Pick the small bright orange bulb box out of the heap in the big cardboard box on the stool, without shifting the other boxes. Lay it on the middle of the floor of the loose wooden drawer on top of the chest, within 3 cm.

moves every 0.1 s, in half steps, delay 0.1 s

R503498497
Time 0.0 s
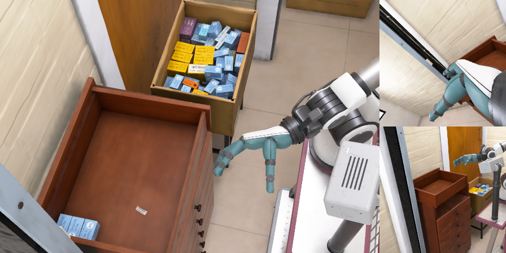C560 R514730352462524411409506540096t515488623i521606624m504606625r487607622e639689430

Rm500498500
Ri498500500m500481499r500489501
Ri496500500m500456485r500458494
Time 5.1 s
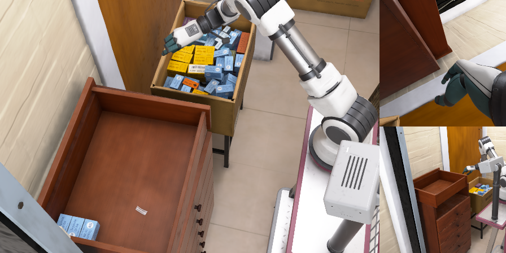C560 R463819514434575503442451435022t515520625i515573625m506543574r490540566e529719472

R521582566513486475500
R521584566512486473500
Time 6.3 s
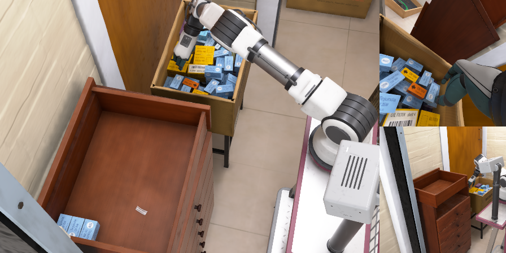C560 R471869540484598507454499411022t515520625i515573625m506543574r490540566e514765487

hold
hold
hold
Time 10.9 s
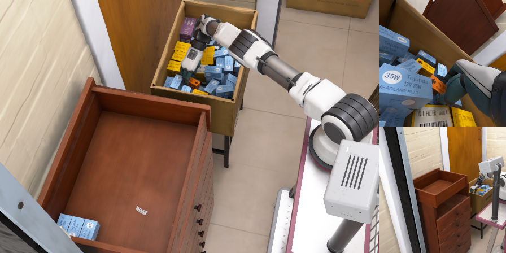C560 R475896539481597482452475416014t515526624i515568625m506544572r490540563e529803500

R502484496m500500497
R501472498
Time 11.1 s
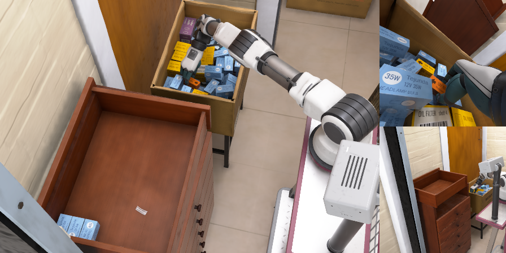C560 R475896539481597482452475416014t515526624i515568625m506544570r490540561e528802500

R501458498m500500497r500501498
R501444498
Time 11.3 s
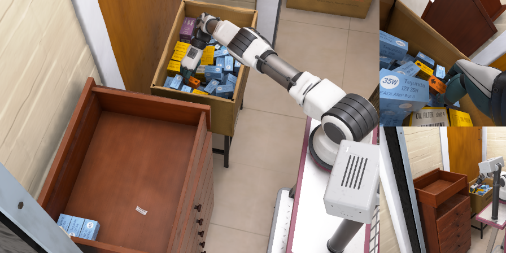C560 R475893539481597482452475416014t515526624i515568625m506544568r490540561e527800500

R501430498
R503420499
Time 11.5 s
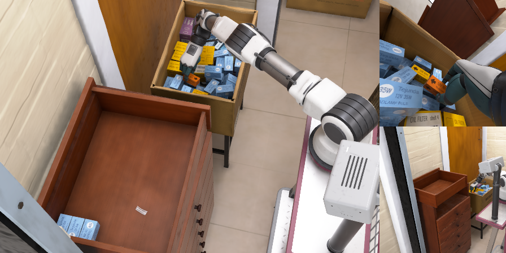C560 R475887539481597482452475416014t515526624i515568625m506544567r490541559e526794500

R503414499
R502418496
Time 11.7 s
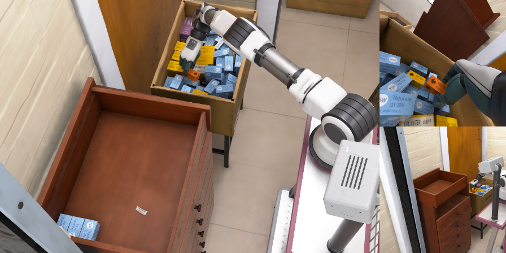C560 R475879539481597482452475416014t515526624i515568625m506544566r490541559e524787499

R502426496
R502446496
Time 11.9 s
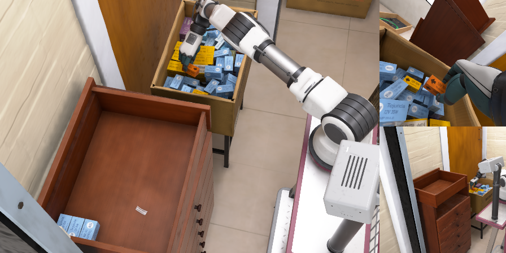C560 R475871539481597482452475416014t515526624i515568625m506544566r490541559e523780498

R501472498
hold
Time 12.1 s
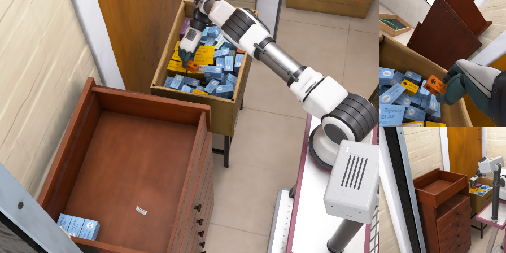C560 R475866539481597482452475416014t515526624i515568625m506544566r490541559e522775497

hold
hold
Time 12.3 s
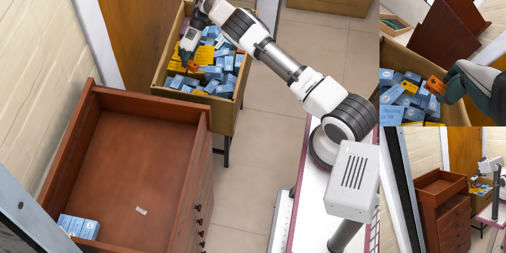C560 R475866539481597482452475416014t515526624i515568625m506544566r490541559e522774497

R502462495503500512500
R502426490508502526500
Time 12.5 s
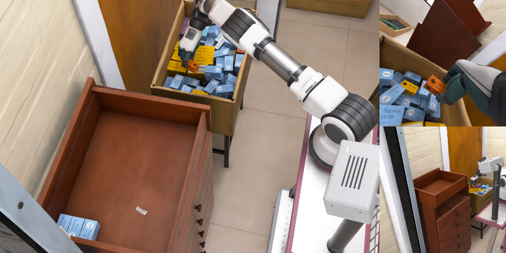C560 R475866539481596482453475416014t515526624i515568625m506544566r490541559e522774497

R497400481511502534500
R493398471513502534500
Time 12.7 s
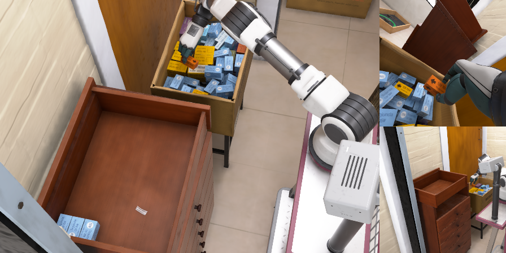C560 R475857538470594486455473415014t515526624i515568625m506544566r490541559e522766495

R489394462517500536500
R484394453518500534500
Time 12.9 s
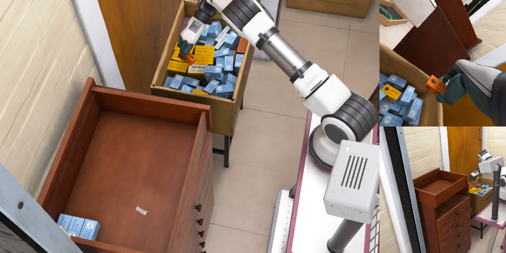C560 R474849536461592489457472414014t515526624i515568625m506544566r490541559e523754492

R479396444517500532500
R478400442517500530500
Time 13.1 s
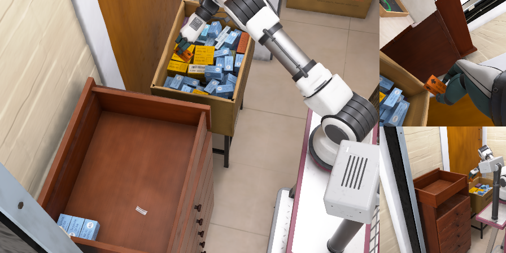C560 R472838532450586495460472412014t515526624i515568625m506544566r490541559e524742487

R477404439516500527500
R477402435517500525500e516416435
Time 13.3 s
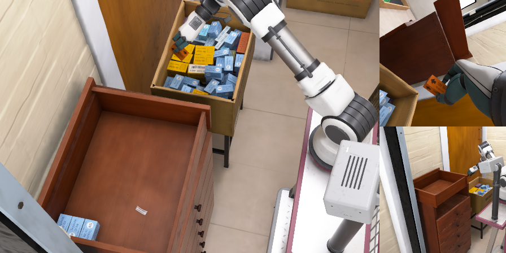C560 R468825525439579502464474410014t515526624i515568625m506544566r490541559e526732481

R475404429516498523500
R475406429516498518500
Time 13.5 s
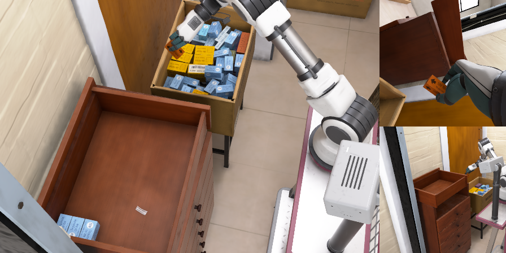C560 R465816518432573506466476409014t515526624i515568625m506544566r490541559e528722475

R475408429515498515500
R476408428515498515500
